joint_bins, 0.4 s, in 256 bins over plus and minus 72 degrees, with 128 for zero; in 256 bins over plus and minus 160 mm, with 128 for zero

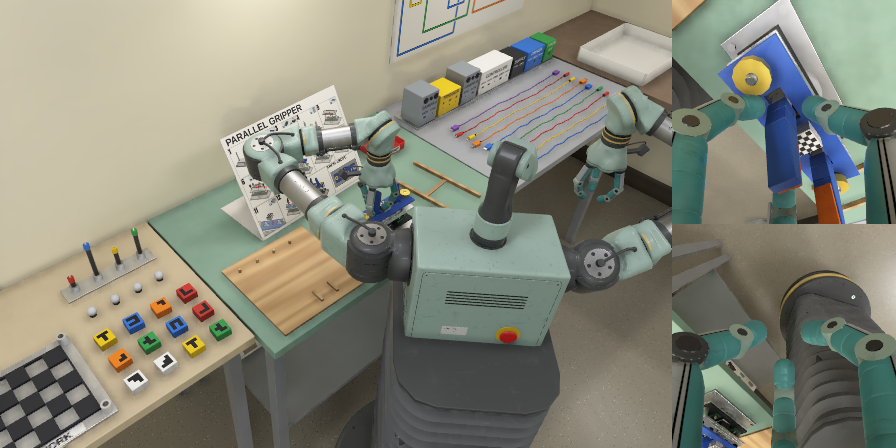R joints 126 65 -97 122 -110 130 25, 353 -320 249, 0 0 -100, -97 23 0, 31, tips 0 -24 146, 20 12 147, -20 12 147. L joints 95 48 -82 127 -121 119 83, 389 201 129, 0 -2 -100, 72 69 -1, 33, tips 0 25 147, 22 -13 147, -21 -12 147. Torso joints 278. Base. Camera -785 249 1130, 74 3 -67, 7 -100 3

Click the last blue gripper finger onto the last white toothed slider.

128 128 128 128 128 128 128 55 128 128 128 128 128 128 128 128 128 139 127 131 123 135 136 122 59 128 128 128 128 128 128 128 128 128 128 128 128 128
